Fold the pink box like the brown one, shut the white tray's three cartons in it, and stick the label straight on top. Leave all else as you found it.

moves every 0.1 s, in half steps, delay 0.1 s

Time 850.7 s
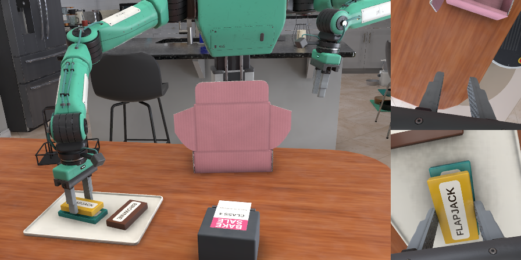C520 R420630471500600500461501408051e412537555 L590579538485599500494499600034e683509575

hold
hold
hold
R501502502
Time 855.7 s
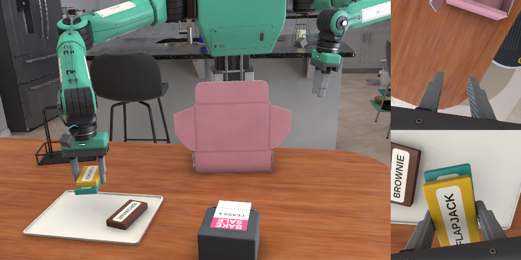C520 R427615477500600500400500499054e403529562 L590579539485599500494499600034e682509575

R508494509500538500500
R508494509500538500500
R508494509500538500500
R507496507498530501500
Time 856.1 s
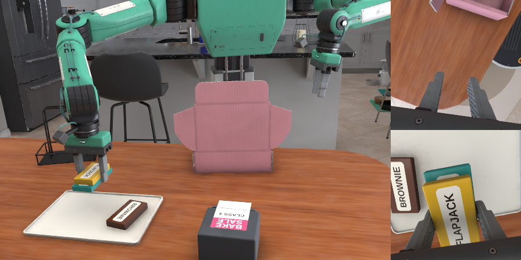C520 R428614479500600501404500526054e402528562 L590579538485599500494499600034e683510575

R505496504
hold
hold
hold
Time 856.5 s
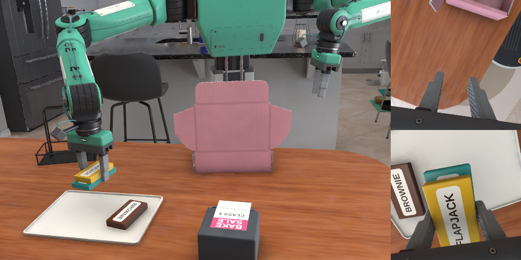C520 R429614479500600500408500539054e402528563 L590579539485599500494499600034e683510575

hold
hold
R499498503
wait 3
R529510486
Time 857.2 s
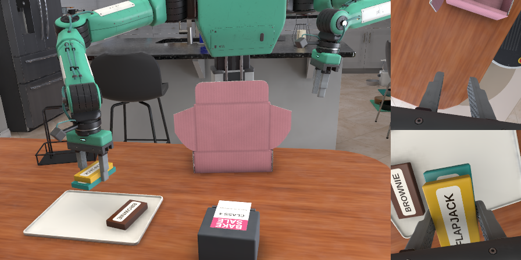C520 R429614479500600500408500539054e402528563 L590579539485599500494499600034e683510575

R558522468499502498500
R574530460
R570528461e558518446
R567528464e559514451
